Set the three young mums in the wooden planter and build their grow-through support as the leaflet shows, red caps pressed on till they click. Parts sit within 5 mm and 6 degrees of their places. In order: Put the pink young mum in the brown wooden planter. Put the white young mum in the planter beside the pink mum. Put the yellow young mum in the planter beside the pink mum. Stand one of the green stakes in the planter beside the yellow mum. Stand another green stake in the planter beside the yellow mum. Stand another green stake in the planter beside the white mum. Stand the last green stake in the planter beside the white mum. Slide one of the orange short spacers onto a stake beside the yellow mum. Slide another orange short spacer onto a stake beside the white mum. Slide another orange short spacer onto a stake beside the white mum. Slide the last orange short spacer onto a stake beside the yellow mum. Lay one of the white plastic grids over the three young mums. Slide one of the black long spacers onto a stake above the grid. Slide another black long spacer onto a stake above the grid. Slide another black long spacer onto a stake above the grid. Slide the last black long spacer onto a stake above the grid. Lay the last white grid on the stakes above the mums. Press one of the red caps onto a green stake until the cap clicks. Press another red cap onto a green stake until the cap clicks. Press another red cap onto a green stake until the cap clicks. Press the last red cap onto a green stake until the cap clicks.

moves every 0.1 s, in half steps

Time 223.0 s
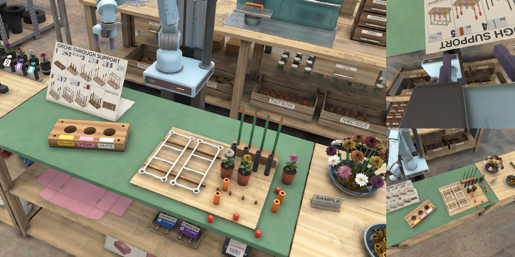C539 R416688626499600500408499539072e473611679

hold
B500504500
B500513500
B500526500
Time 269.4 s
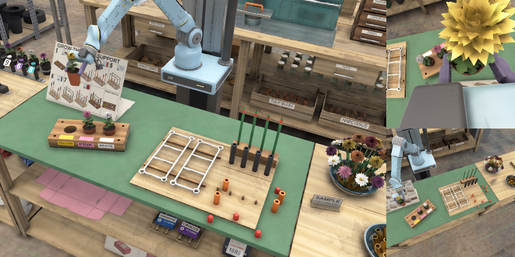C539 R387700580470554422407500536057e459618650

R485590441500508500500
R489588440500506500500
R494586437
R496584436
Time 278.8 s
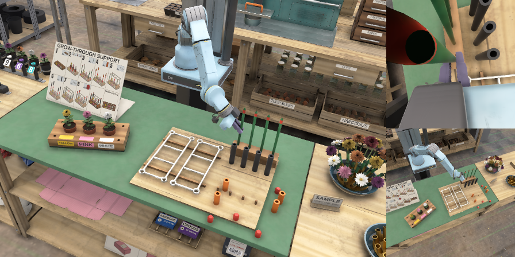C539 R566734540567568471461499408009e512641609

R500496500
R500486500
R500470500
R500454500
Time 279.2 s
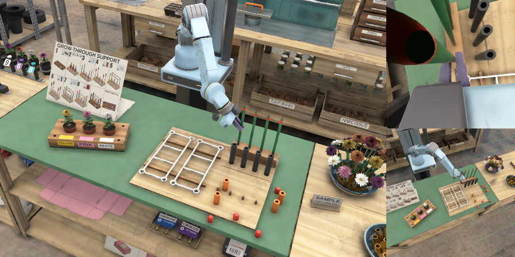C539 R566730540567568471460499408009e512639610

R500446500
R500444502
R498454500
R500468500500498500500
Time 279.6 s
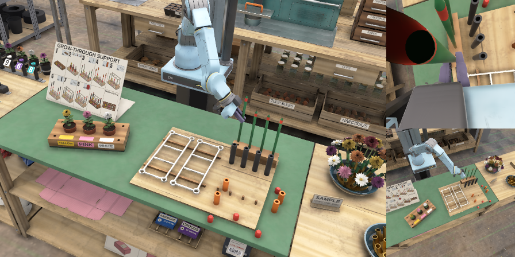C539 R566719541567568470461499408009e513632616

R500484500
R500494500
hold
hold
hold
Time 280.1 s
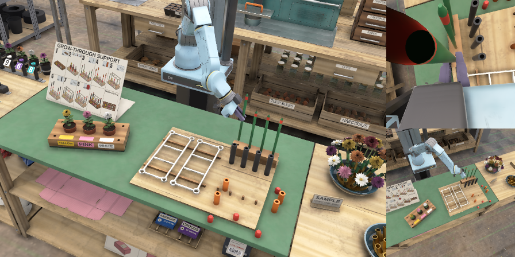C539 R566718541567568471461499408009e514631616

R492492506
R480484514500502500500
R457474525500504500500
R437470533500506500500e471458536
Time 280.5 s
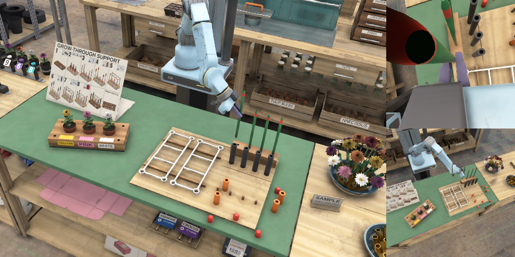C539 R561714543566568470460499408009e511627620

R418468537500510500500
R406470534500516500500
R397476530500520500500
R395480529502520500500
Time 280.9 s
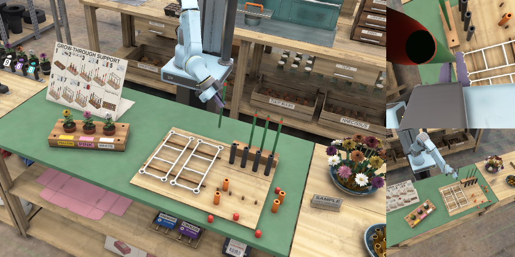C539 R541708551563568462449499414009e501617630

R395484527502520500500
R396486525500522500500
R394486523500522500500e473478539
R394486523500522500500e475482535
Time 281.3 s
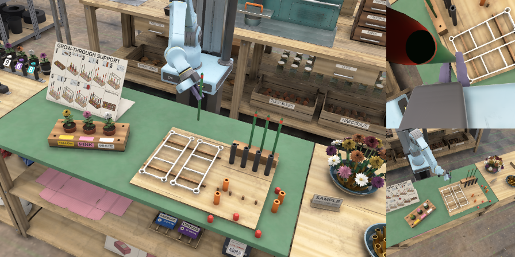C539 R518704557556568453436499423009e494612639

R394488523500522500500e472484531
R390490522500522500500e471488528
R393490521500522500500
R393490521502522500500
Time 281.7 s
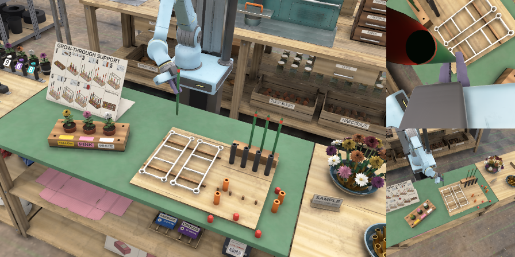C539 R494702562547568444424499435009e488609645

R393490521502522500500
R391492520500522500500
R389492520500522500500
R391492518500522500500
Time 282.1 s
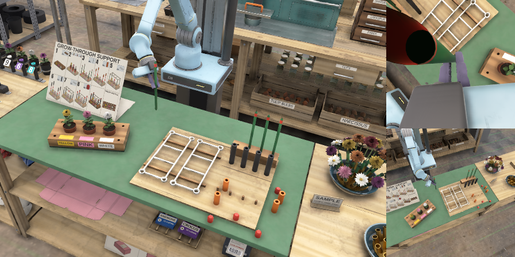C539 R471700567537569437414499448009e481608650

R391494518500524500500
R391494518500524500500
R389494518500524500500
R389496518500524500500
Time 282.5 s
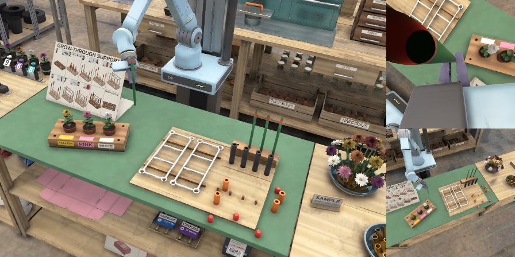C539 R447699571526569432406500465009e475609651

R387496517500524500500
R390496516500524500500
R388498515500526500500e469518491
R389498511500526500500
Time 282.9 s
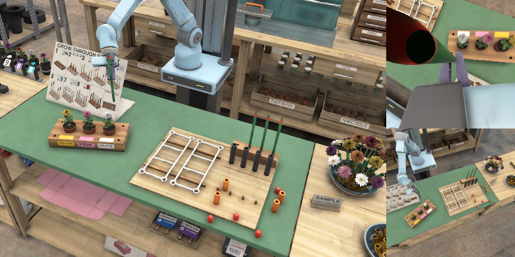C539 R422698575513569428402500482009e467613651

R387498511500526500500
R387500509500526500500
R388504505500526502500
R389508499500524502500
